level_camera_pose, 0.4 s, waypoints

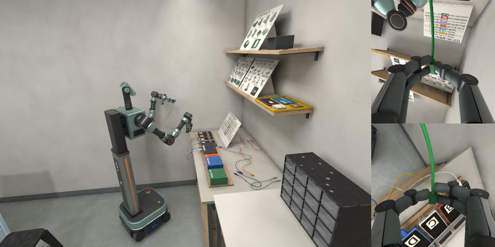R -29 839 1974, -2 89 45, 43 -40 81, 5, tips 0 -13 129, 12 8 130, -12 11 130. L -171 513 2081, 90 33 -27, 22 20 96, 3, tips 0 10 145, 12 -10 146, -12 -10 147. Base. Camera 1800, -3 35 93, 100 8 0
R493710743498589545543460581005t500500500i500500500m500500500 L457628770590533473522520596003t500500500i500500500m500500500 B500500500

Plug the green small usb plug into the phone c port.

R500721735505598518510482598000t500511493i500492496m500490495 L452661776587545481506529596000t500488494i500510496m500512495
